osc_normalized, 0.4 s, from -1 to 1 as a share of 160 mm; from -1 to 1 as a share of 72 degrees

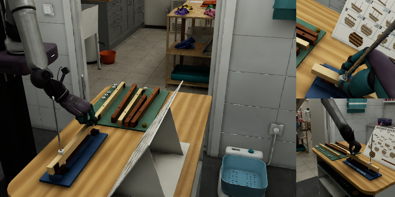R 496 -253 97, 0 27 -96, 100 1 0, 9, tips 14 34 124, 23 57 125, 5 59 124, -10 43 56, -22 42 51. Base. Camera 1011 -1160 689, -26 86 -44, 96 28 0

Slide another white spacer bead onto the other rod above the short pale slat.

[0.000, 0.000, 0.000, 0.000, 0.000, 0.000, 0.57, 0.001, -0.080, 0.014, 0.002, 0.073, 0.008, 0.000, 0.065, 0.017, 0.001, -0.005, 0.013, 0.000, 0.000, 0.000, 0.000, 0.000, 0.000]
